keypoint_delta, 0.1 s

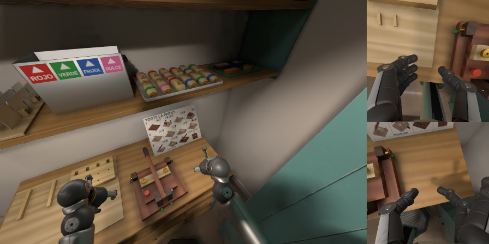R 111 638 355, -11 85 51, 95 -7 32, 39, tips 0 -30 145, 23 102 129, 0 28 147, -23 102 129. L -359 643 183, -10 98 18, 87 0 49, 43, tips 0 31 145, 23 -30 147, 0 -30 147, -23 -30 147. Base. Head 0 41. Camera 811, 0 66 75, 100 0 0

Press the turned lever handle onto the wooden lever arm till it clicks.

R500500501504501501496501499t500500500i500499501m500500500r500500500 L498501498495501497503500502t500500500i500499500m500500500r500500500 B500500500
